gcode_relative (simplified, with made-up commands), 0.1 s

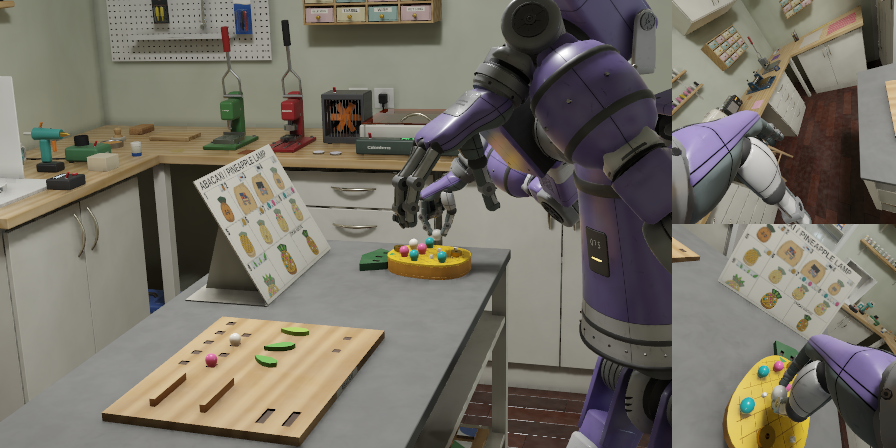R -41 -706 961, 0 1 -100, 72 -69 0, 7, tips 15 31 124, 16 62 125, 7 45 63, -10 43 56. L 427 234 1281, 0 0 -100, -100 0 0, 96, tips 15 12 123, 21 -106 124, 4 -106 125, -13 -107 122. Base. Camera 954 1235 1569, -35 -90 -26, -93 37 -4

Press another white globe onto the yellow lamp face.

T1 G91 G1 X-18.1 Y-8.7 Z-5.6 A0.0 B0.1 C-1.2 S0.0
